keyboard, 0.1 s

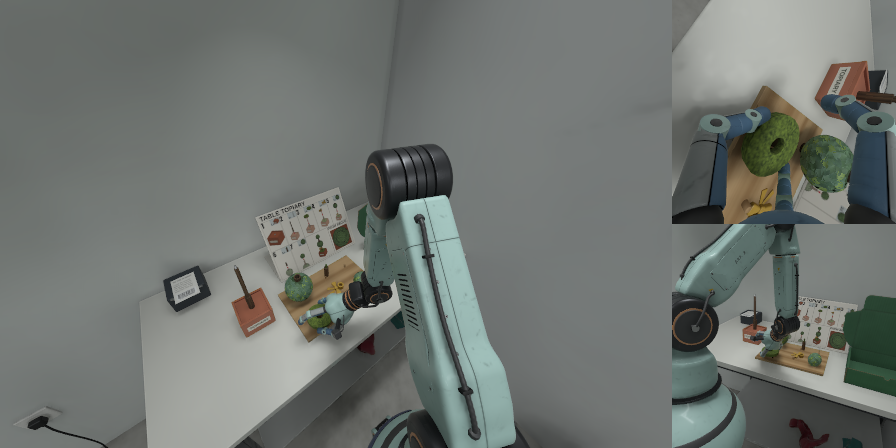R -64 684 366, -68 73 -2, -55 -50 67, 91, tips 0 -26 146, 47 27 146, -70 41 147. Base. Camera 746, 0 62 79, 100 0 0

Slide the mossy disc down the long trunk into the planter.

> a8 r21 w2 x15
